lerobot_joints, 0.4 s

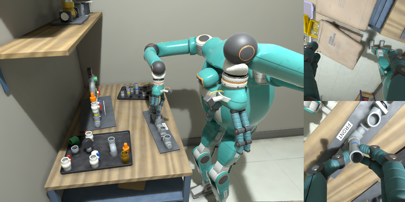R joints 80 48 -69 113 82 -86 45, 397 -81 139, 3 6 -100, 81 59 6, 13, tips 0 -15 144, 12 16 146, -12 15 145. L joints 89 91 -56 84 -77 111 -73, 427 467 377, 0 0 -100, 0 -100 0, 126, tips 0 75 145, 12 -74 147, -12 -74 147. Torso joints 483. Base. Camera 782 833 745, -31 -82 -49, -93 37 -3
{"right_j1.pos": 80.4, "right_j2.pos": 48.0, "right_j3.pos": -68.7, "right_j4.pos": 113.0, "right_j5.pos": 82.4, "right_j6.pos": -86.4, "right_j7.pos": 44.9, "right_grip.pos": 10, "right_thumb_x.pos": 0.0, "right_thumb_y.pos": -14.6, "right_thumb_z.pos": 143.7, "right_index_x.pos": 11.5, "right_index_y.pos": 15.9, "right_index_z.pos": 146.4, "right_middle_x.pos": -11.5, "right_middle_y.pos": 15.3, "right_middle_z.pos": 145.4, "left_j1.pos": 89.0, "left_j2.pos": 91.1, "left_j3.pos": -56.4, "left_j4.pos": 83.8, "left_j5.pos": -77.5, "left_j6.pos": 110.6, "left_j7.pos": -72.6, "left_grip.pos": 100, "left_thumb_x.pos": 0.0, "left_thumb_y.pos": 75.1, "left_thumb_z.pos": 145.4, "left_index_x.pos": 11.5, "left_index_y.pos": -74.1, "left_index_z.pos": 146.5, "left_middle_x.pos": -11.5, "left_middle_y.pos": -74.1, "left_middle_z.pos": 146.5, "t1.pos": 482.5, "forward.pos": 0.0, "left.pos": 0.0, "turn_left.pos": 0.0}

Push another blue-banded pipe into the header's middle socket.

{"right_j1.pos": 79.7, "right_j2.pos": 47.6, "right_j3.pos": -69.6, "right_j4.pos": 112.7, "right_j5.pos": 81.4, "right_j6.pos": -86.1, "right_j7.pos": 44.8, "right_grip.pos": 0, "right_thumb_x.pos": 0.0, "right_thumb_y.pos": 13.3, "right_thumb_z.pos": 128.5, "right_index_x.pos": 11.5, "right_index_y.pos": -10.3, "right_index_z.pos": 134.5, "right_middle_x.pos": -11.5, "right_middle_y.pos": -6.6, "right_middle_z.pos": 135.8, "left_j1.pos": 89.4, "left_j2.pos": 91.1, "left_j3.pos": -56.2, "left_j4.pos": 83.6, "left_j5.pos": -77.5, "left_j6.pos": 110.8, "left_j7.pos": -72.6, "left_grip.pos": 100, "left_thumb_x.pos": 0.0, "left_thumb_y.pos": 75.1, "left_thumb_z.pos": 145.4, "left_index_x.pos": 11.5, "left_index_y.pos": -74.1, "left_index_z.pos": 146.5, "left_middle_x.pos": -11.5, "left_middle_y.pos": -74.1, "left_middle_z.pos": 146.5, "t1.pos": 481.3, "forward.pos": -0.1, "left.pos": 0.0, "turn_left.pos": 0.0}
